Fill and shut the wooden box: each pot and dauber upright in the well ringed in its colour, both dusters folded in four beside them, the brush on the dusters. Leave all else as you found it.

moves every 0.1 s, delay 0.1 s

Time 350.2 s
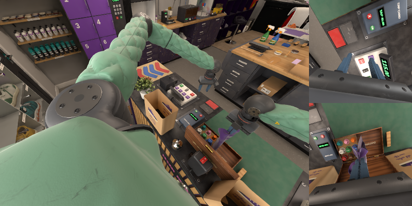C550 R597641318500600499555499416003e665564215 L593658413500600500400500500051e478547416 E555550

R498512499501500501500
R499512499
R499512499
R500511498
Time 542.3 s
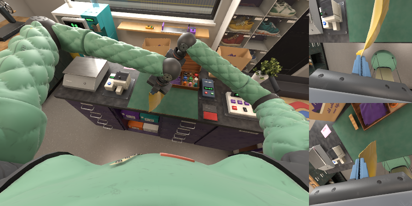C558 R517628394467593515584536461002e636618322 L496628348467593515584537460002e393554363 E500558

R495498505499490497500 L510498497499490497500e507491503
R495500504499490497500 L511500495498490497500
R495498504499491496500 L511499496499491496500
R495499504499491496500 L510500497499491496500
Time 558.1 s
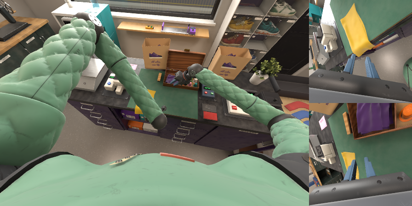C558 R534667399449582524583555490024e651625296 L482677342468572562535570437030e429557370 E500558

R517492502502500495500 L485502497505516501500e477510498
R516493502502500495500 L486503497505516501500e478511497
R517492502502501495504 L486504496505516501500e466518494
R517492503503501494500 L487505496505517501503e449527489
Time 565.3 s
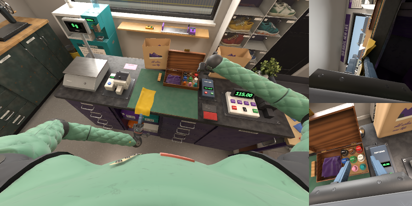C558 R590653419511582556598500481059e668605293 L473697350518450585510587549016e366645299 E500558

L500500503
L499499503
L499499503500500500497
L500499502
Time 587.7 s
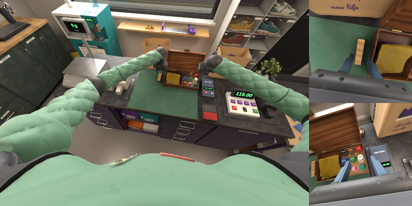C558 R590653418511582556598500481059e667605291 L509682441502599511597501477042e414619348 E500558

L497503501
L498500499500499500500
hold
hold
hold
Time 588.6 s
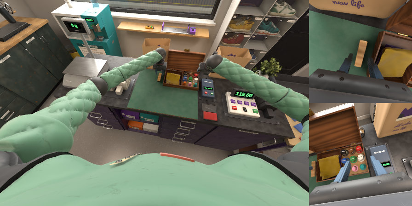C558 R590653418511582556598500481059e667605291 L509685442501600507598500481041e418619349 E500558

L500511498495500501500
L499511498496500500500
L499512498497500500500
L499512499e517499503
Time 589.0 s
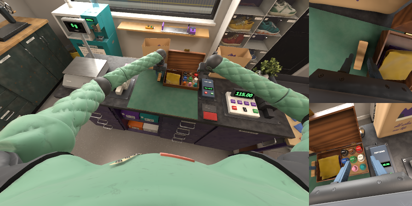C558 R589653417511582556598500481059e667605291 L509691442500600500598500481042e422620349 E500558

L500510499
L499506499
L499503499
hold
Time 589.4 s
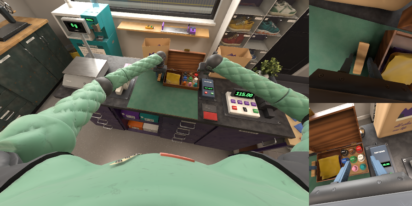C558 R589652418511582556598500481059e667604291 L509695442500600500598500481042e423620349 E500558

hold
L499498498501500500496
hold
L499498499
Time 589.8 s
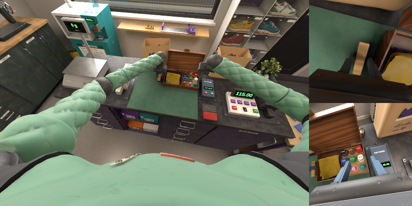C558 R589652418511582556598500481059e667604291 L509695442500600501598500481037e423620348 E500558

L499498499500500500496
hold
L499498499500500500496
hold
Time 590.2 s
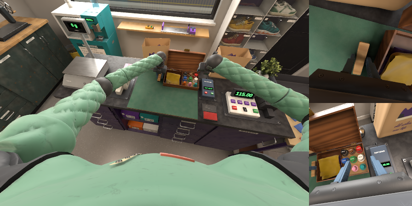C558 R590652418511582556598500481059e667604291 L509695442500600500598500481029e423620348 E500558

L499498499500500500496
hold
L499498499500500500496
hold
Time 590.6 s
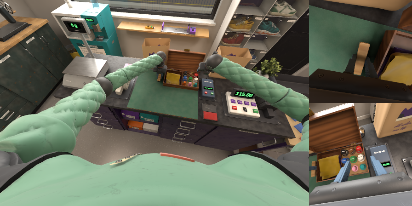C558 R589652418511582556598500481059e667604291 L509695442500600500598500481025e423620349 E500558

hold
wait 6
L499490498
L500482498
L500476497
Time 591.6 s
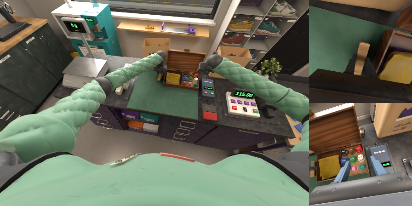C558 R589652417511582556598500481059e667604291 L509691442500600500598500481025e422619349 E500558

L501474496
L504473495500499499500
L510475494
L517479492
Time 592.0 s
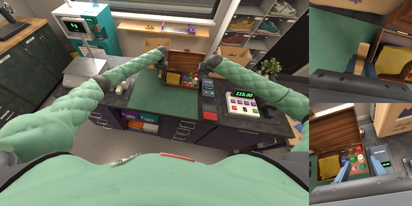C558 R590652418511582556598500481059e667604291 L512681440501600501598499482025e421617350 E500558

L523483491e523491508
L525490491
L525495491
L526499491
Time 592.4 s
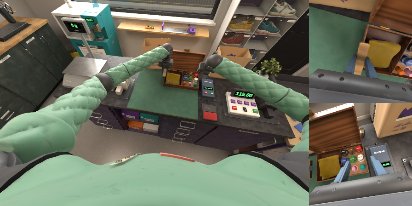C558 R590653418511582556598500481059e667605291 L523676437500600500598500482025e427616352 E500558

L526499491
L526498491
L524499492
L521506493
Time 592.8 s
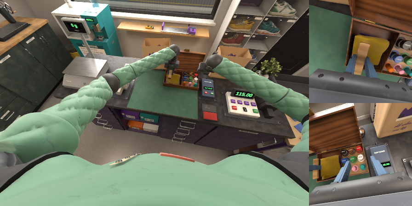C558 R589653418511582556598500481059e667605291 L534677434500600500598500482025e436616352 E500558

L517513494
L512514496
L508511497
L503506498
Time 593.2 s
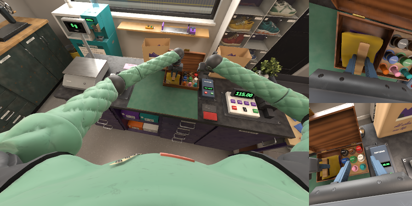C558 R589653418511582556598500481059e666605291 L540683432500600500598500482025e442618350 E500558

hold
hold
hold
hold
hold
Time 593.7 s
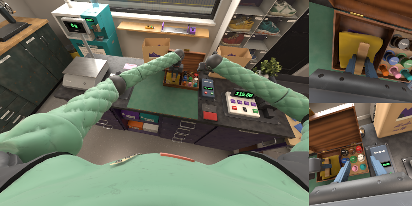C558 R589653418511582556598500481059e667605291 L541684432501600500598500482025e442619350 E500558

L499499499
L499500499499501501500
L499502498
L499502498
L499503498
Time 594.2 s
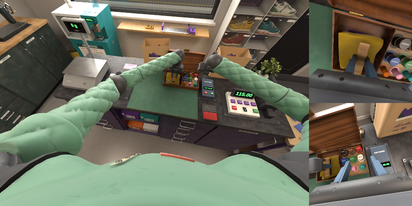C558 R589653418511582556598500481059e667605291 L540685432500600499598500481025e443619350 E500558

L499502499
L499502499
L499503499
L499503498
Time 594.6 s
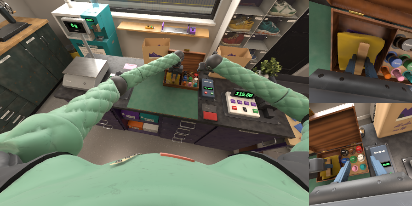C558 R589653418511582556598500481059e667605291 L540687432500600499598500481025e444619350 E500558

L499503498
L499503499e512495502
L499503499
L499502499
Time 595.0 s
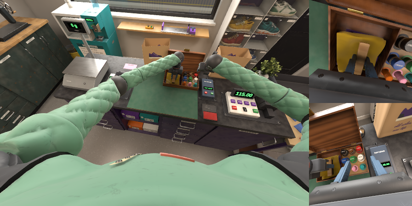C558 R589653418511582556598500481059e667605291 L540689432499600499598500481025e444619350 E500558

L500502499
L499501499
hold
hold
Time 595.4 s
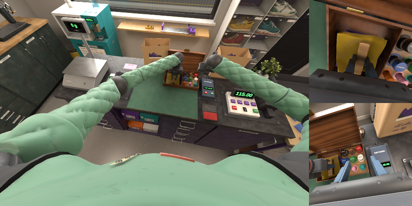C558 R589652418511582556598500481059e667605291 L540690432500600499598500481025e444619350 E500558

hold
hold
hold
L499498498501500500511
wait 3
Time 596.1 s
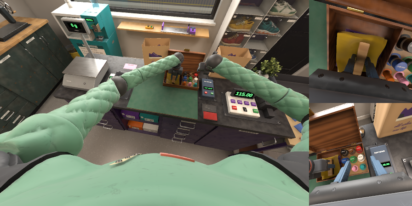C558 R589652418511582556598500481059e667605291 L540690432499600500598501481036e444619350 E500558

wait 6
L499496499
L499492499
L499492499
L499495499
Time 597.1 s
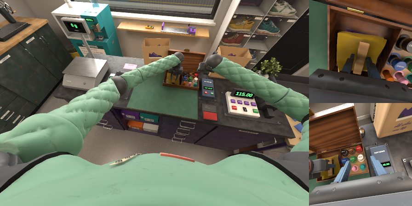C558 R589652418511582556598500481059e667605291 L540689432499600500598501481036e443619350 E500558

hold
hold
R499492501 L499488499499500500500
R498485505499500499503 L498479499499500500503
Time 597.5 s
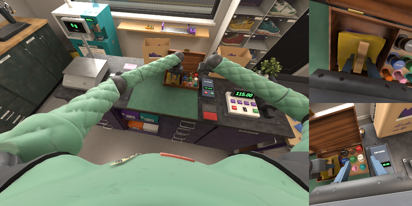C558 R589652418511582556598500481059e667604292 L540687432499600499598500481036e443618350 E500558

R497479508 L497473498500501499500
R495476510499500500500 L495473497502503499500
R495475512 L490474496504506500500
R495476512499500500500 L485477493506509500500
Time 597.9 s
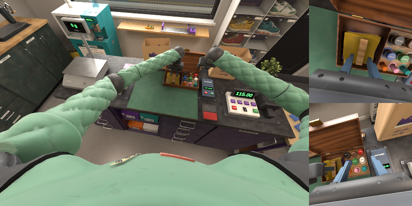C558 R588642423511583555598500481062e665602297 L538676431500600503597501476039e437616352 E500558

R494478512498500500500 L480480491507510499500
R493480513 L478482490507510499503e472496501
R493482514499499500503 L477486489506510499500e472496500
R492483514498499501500 L477489489506510500500
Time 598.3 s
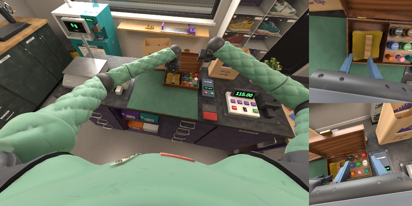C558 R586634429510584553598499482062e662601304 L530668427502599513592503462042e421615351 E500558

R491484514498500500500 L479494489507510500500
R490484515498500500500 L481495490507510500500
R487484517498500500500 L480497490507510500500
R486486517498500500500 L481497490507510500503
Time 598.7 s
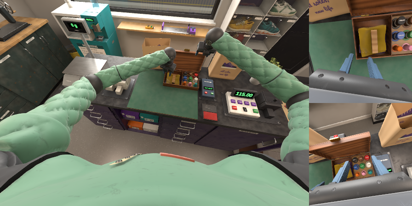C558 R582628436510586550598499482065e656600312 L521667423505597523585508449042e407615348 E500558

R484486517498500501500 L481498489507510501500
R484487517498501501503 L482497489507510500500
R484488518498500500500 L482497488507510500500
R485491518498500500500 L481497488507510500500
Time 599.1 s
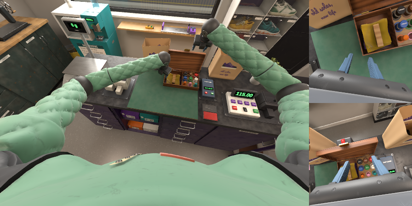C558 R575623444509588547598500482068e648599322 L514666419509594533576515437045e395615344 E500558

R486493518 L481497489507509501500e478496493
R487496518499500500500 L481497489507509501500e477495493
R489499518498500500500 L482497488507510500503e477496491
R490503517 L482498487507510500500
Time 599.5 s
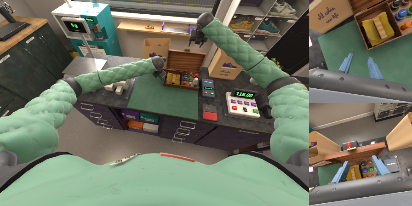C558 R571623453509589544598499481068e641599330 L506666414513590541566523429046e383613340 E500558

R490507517499500500500 L482497488507510500500
R491511517 L482497487507510500500
R490515518499500500500 L482497486507510500500
R492516517 L483498486507509501500
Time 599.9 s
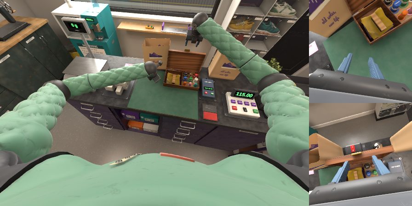C558 R567628462509590542598499481068e634600335 L499665409520585548555531422048e371612334 E500558

R494513512 L487499490506507500500
R497510508500500500500 L491499493504505500500
R497505504 L496498495502503500500
L498498498
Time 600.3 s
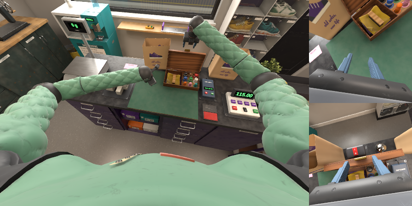C558 R565633466509591542598499482068e630601337 L495665406523582552548537420048e365611330 E500558

hold
hold
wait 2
R499500498
R499503498500500501497
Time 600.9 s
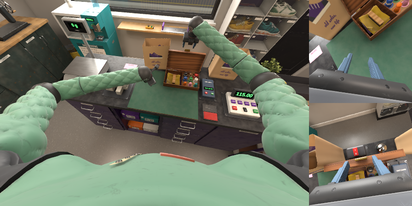C558 R565634466509590542598499482068e630601337 L495665406524582552548537420048e365611330 E500558

R500506498
R500507498
R499508499500501500497
R499508500
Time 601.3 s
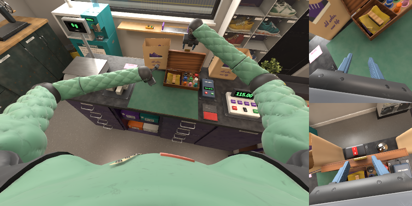C558 R565638466508591541598500481062e630603337 L495665406524582552548537420048e365611330 E500558

R500508501500500500497
R500508502
R500506502
R500504502
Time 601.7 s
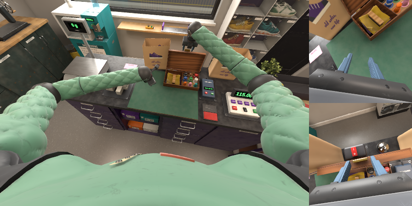C558 R566642467508591541598500481059e629604337 L495665406524582552548537420048e365611330 E500558

hold
hold
R499498499500500500497
hold
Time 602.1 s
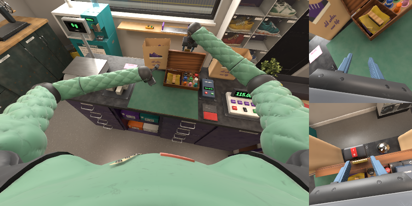C558 R566643468508591541598500481058e628604337 L495665406524582552548537420048e365611330 E500558

R499498499500500500497
R499498498500500500497
R499498498500500500497
R499498499500500500497
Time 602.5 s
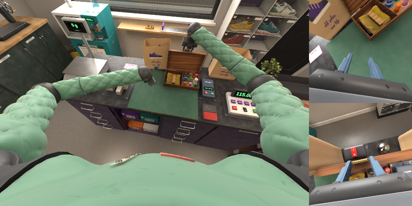C558 R566642468508591541598500481052e628604337 L495665406524582552548537420048e365611330 E500558

R499498499500500500497
R499498499501500500497
R500498499501500500497
R500498498500500500497
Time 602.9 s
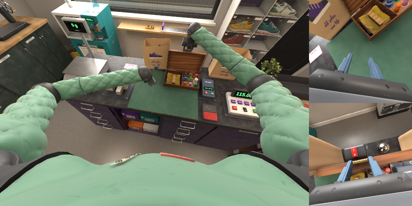C558 R566642468508591542598500481046e628604337 L495665406524582552548537420048e365611330 E500558

R499498498500500500497
R499498499500500500497
hold
R499498499500500500497
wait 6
R499498496
R498497493501500500500
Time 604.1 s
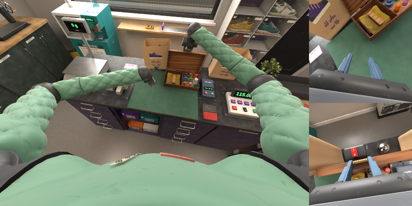C558 R566642468508591541598500481044e628604337 L495665406524582552548537420048e365611330 E500558

R498496490502500500500e496507499
R497496488502500500500
R497496486502500500500
R496496484502500500500
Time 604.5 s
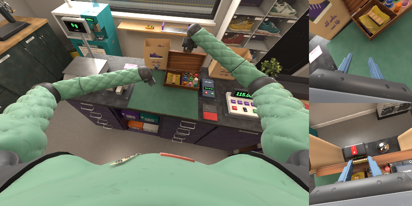C558 R565641464508589544598500481044e631606333 L495665406524582552548537420048e365611330 E500558

R496497482502501499500
R496497481503501500500
R496498481503500500500
R496499481503500499500
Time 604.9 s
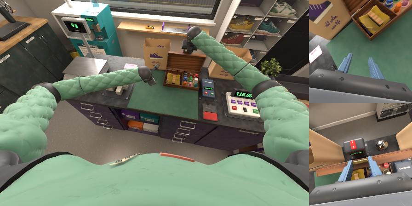C558 R563641456509587548598501481044e636608329 L495665406524582552548537420048e365611330 E500558

R496500481503500499500
R496500481503500500500
R496501481502500500500
R496502481503500499500
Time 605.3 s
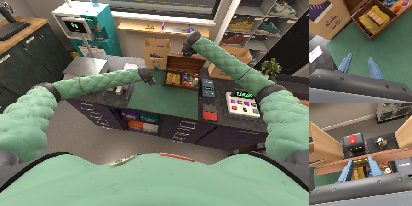C558 R562641449510584553598500481044e640610324 L495665406524582552548537420048e365611330 E500558

R496503481503500499500
R496504482503500500500
R496505482503500500500
R496505482503500499500
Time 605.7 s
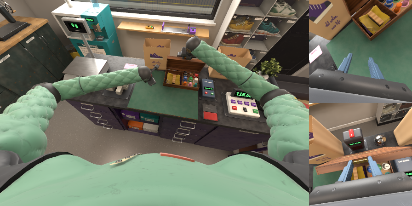C558 R560643441510581557598500481044e644612319 L495665406524582552548537420048e365611330 E500558

R496506483503500499500
R496507483503500500500
R496508482502500500500
R496508484503500499500
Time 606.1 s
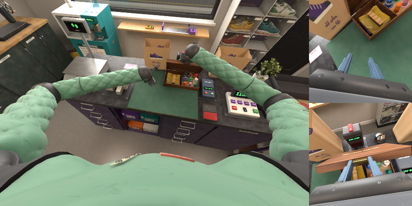C558 R559646434511579561598500481044e646614315 L495665406524582552548537420048e365611330 E500558

R496509484503500499500
R496509484503500500500
R496510485503500500500
R497511485503500499500
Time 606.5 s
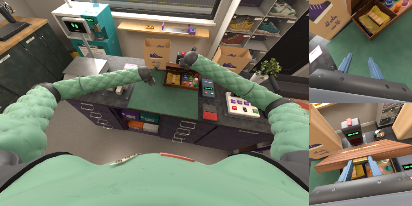C558 R558650427512575565598500481044e648617310 L495665406524582552548537420048e365611330 E500558

R497511486503500500500
R497512486503500500500
R497512487503501499500
R497513487503500499500
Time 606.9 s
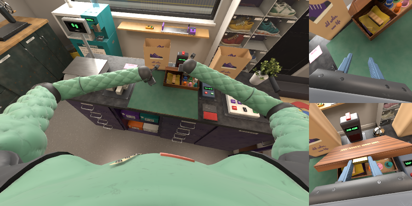C558 R557656421513572568598500481044e649620306 L495665407524582552548537420048e365611331 E500558

R497514488503500500500
R497513489504500499500
R497514489504500499500
R497515490503500500500
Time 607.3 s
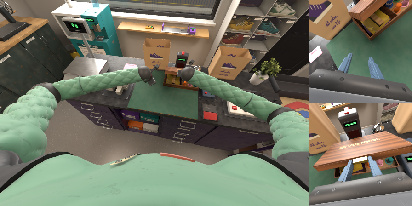C558 R556662416514568572598500481044e650623302 L495665407524582552548537420048e365611331 E500558

R498515491503500499500
R498515491503500499500
R498514493503500500500
R498513494503500500500
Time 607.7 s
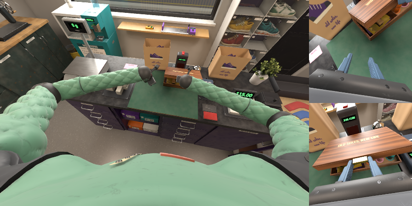C558 R555669413514565575598500481044e650627298 L495665407524582552548537420048e365611331 E500558

R498511495503500499500
R498511495
R498510496501500500500
R499508497502500500500
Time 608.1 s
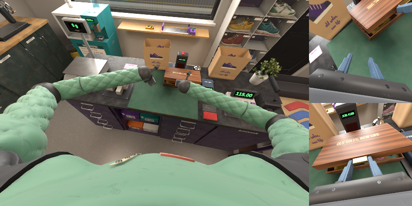C558 R554675411515562577598500481044e649629296 L495665407524582552548537420048e365611331 E500558

R499505497
R499503498501500500500
R499501498
hold
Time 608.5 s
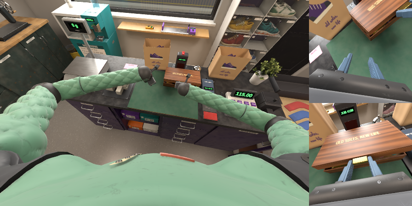C558 R554678410515560578598500481044e649630295 L495665407524582552548537420048e365611331 E500558

hold
hold
R499498499
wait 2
R499499499
R499501499501501500500
R499502499
